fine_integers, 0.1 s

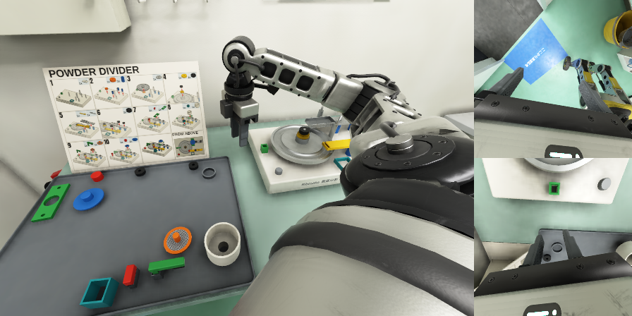R 384 -379 114, -1 0 -100, -94 35 1, 38. L 215 440 197, 0 0 -100, 0 -100 0, 110. Base. Head -47 42. Camera 97 -61 421, 51 -55 -67, -73 -68 0
38447,-37920,11446,17871,-25793,-65,3831,21517,44000,19746,-31398,-5,-8,11000,0,0,0,-8228,7320

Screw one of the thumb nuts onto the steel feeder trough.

39693,-36763,10946,19943,-24222,-60,3831,21498,43985,19752,-31399,-3,-9,11000,0,-1,3,-8227,7320
